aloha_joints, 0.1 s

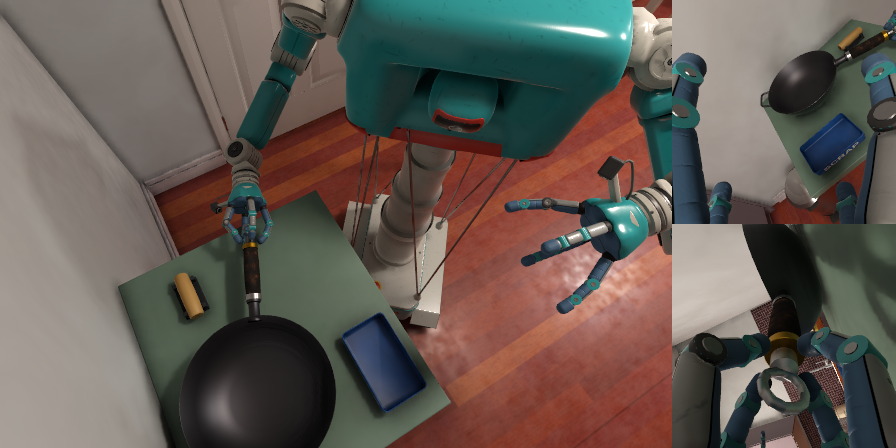R joints -33 19 7 108 133 -33 137, 335 -366 68, 94 35 0, -33 88 -33, 31, tips 0 -22 123, 22 0 123, 0 22 123, -23 0 123. L joints 31 37 -7 139 69 -72 104, 394 110 370, 46 -82 -34, -84 -52 13, 126, tips 0 73 123, 73 0 123, 0 -73 123, -73 0 123. Torso joints 536. Camera 643 -123 881, -42 -7 -90, -20 98 1
[0.548, 0.638, -0.117, 2.429, 1.201, -1.262, 1.820, 1.00, 0.000, 0.073, 0.123, 0.073, 0.000, 0.123, 0.000, -0.073, 0.123, -0.073, 0.000, 0.123, -0.569, 0.336, 0.125, 1.877, 2.320, -0.572, 2.399, 0.24, 0.000, -0.022, 0.123, 0.022, 0.000, 0.123, 0.000, 0.022, 0.123, -0.023, 0.000, 0.123, 0.536]

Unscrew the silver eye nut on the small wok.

[0.548, 0.638, -0.116, 2.428, 1.201, -1.262, 1.819, 1.00, 0.000, 0.073, 0.123, 0.073, 0.000, 0.123, 0.000, -0.073, 0.123, -0.073, 0.000, 0.123, -0.564, 0.318, 0.136, 1.876, 2.298, -0.586, 2.342, 0.07, 0.000, -0.012, 0.124, 0.010, 0.000, 0.123, 0.000, 0.011, 0.123, -0.011, 0.000, 0.123, 0.536]
